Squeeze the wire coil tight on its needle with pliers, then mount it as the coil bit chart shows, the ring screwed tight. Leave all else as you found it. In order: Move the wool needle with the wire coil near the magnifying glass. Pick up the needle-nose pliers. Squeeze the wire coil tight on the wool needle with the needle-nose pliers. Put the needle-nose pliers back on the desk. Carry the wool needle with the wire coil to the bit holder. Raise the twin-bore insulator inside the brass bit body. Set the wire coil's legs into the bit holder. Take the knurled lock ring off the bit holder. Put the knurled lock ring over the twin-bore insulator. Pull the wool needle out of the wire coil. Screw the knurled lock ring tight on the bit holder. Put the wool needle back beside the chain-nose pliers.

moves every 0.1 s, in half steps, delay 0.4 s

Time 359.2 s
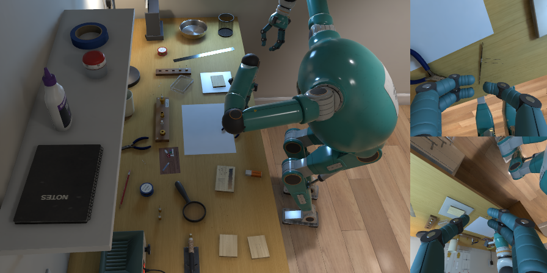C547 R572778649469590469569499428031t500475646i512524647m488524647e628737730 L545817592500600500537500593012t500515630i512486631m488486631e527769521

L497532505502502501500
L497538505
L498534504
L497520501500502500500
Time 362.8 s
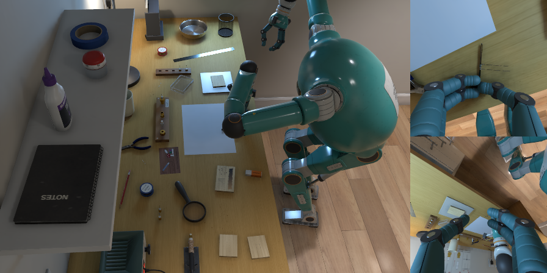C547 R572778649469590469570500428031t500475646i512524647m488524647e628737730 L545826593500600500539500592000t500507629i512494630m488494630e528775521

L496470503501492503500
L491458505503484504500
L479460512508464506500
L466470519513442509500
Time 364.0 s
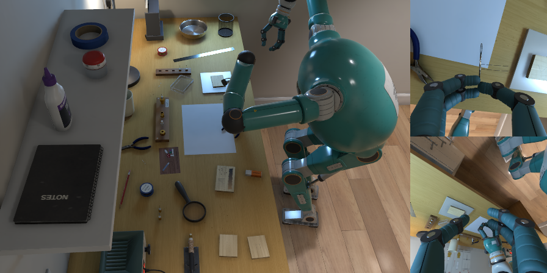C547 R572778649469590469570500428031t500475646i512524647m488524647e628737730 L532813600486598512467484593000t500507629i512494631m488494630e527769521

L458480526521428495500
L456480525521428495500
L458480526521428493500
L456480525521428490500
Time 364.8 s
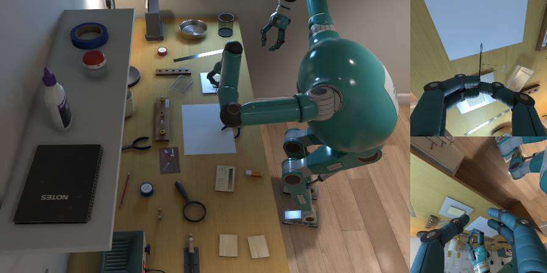C547 R572778649469590469570500428031t500475646i512524647m488524647e628737730 L514805612477596518404475509000t500507629i512494631m488494630e526769528

L459482524514434485500
L464484523513440487500
L478488514509462491500
L491494505504484497500
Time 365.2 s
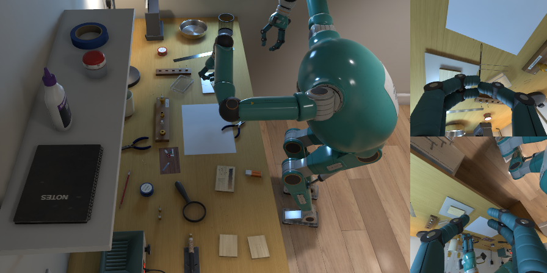C547 R572778649469590469570500428031t500475646i512524647m488524647e628737730 L504800617477596519411488456000t500507629i512494631m488494630e525768535

L497500501
hold
hold
hold
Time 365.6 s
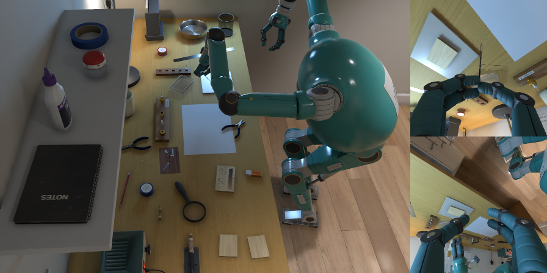C547 R572778649469590469570500428031t500475646i512524647m488524647e628737730 L498797621479596518432499426000t500507629i512494631m488494630e525767542

B501501502
B503504509
B507508521
B511513533
B515518545
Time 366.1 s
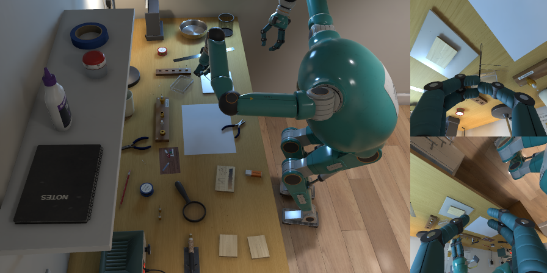C547 R572778649469590469570500428031t500475646i512524647m488524647e628737730 L498797621479596518433499426000t500507629i512494631m488494630e525767542

B519522555
B521526563
L500500500 B523529570
B524531575
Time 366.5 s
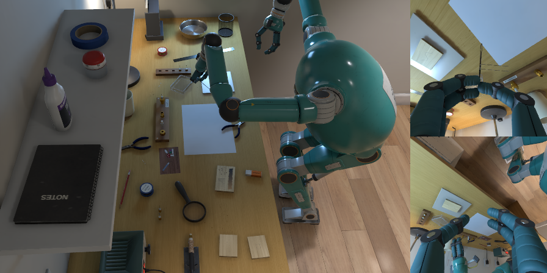C547 R564778640471590467575500434031t500475646i512524647m488524647e617737727 L492797607477596516438498421000t500507629i512494631m488494630e524767533

B525532578
B525532579
B525532577
B524530573
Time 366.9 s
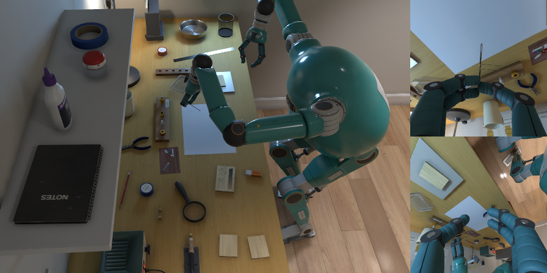C547 R546778614478590462586500449031t500475646i512524647m488524647e583737711 L481797568475596511454498411000t500507629i512494631m488494630e527767503

B522528568
B519524560
B516520551
B514516541
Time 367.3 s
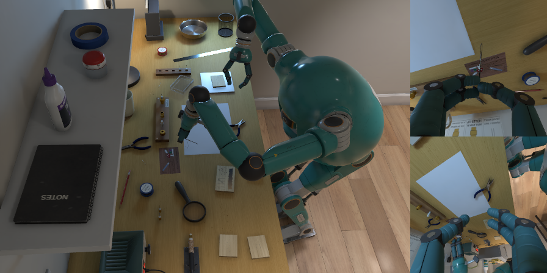C547 R531778579487590458596500470031t500475646i512524647m488524647e545737682 L479797519473596505476499403000t500507629i512494631m488494630e538767467

B510512529
B506507517
hold
hold
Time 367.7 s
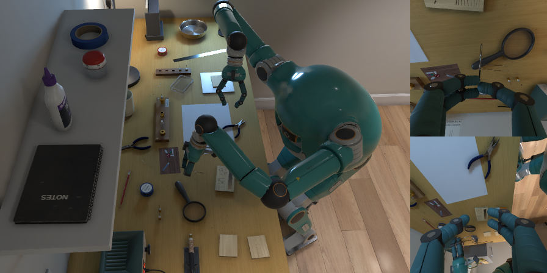C547 R525778552495590457599500487031t500475646i512524647m488524647e520737653 L485797483472596501493499400000t500507629i512494631m488494630e553767441

hold
hold
hold
Lt500498499i500503498m500503498
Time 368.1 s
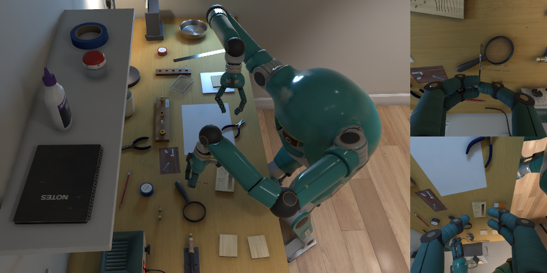C547 R525778544497590456600500492031t500475646i512524647m488524647e513737642 L487797475472596499498499400000t500507629i512494631m488494630e559767433

R494496499498502499500
R482488496496506498500
R466480492492510498500
R450474493488514496500
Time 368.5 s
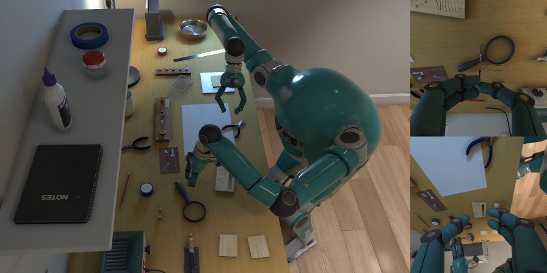C547 R525778545497590456600500491031t500475646i512524647m488524647e513737643 L487797475472596499497499400000t500507629i512494631m488494630e559767433

R435468492487518496500
R419464493483522494500
R405464498481528493500e483544503
R391468504482530491500e478550500
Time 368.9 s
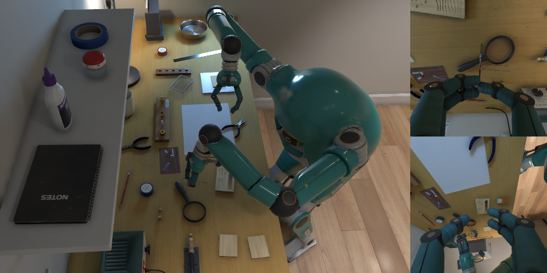C547 R520775543495588453599498486031t500475646i512524647m488524647e513739643 L487797475472596499497499400000t500507629i512494631m488494630e559767433

R381474506484532488500e471550490
R372486511486534484500e468554484
R367502512486534482500e466558479
R367520512490534479500e465552472
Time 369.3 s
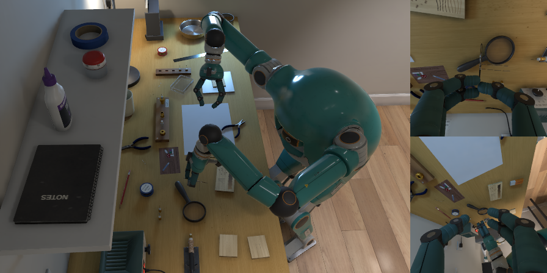C547 R501767542491582443595490470031t500475646i512524647m488524647e510746645 L487797475472596499497498400000t500507629i512494631m488494630e559767433

R369538507495534478500e460550460
R377554502500532478500e458544450
R385570494507530477500e456540440
R399580488511528477500
